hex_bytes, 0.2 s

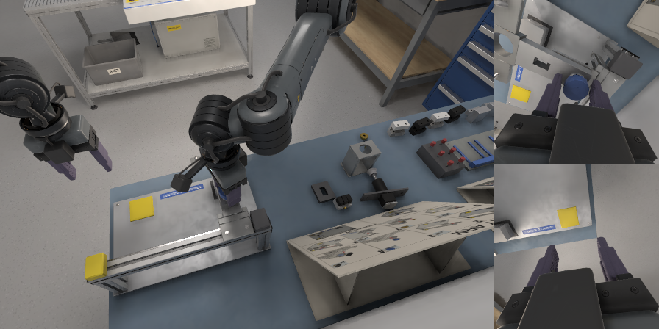R -344 454 315, 1 100 0, -96 1 -28, 63. L -53 504 285, 1 100 0, 54 0 -84, 45. Base. Camera 1500, -1 82 57, 100 2 0

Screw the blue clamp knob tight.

8008008008008008005188008008008008008007B8800800800
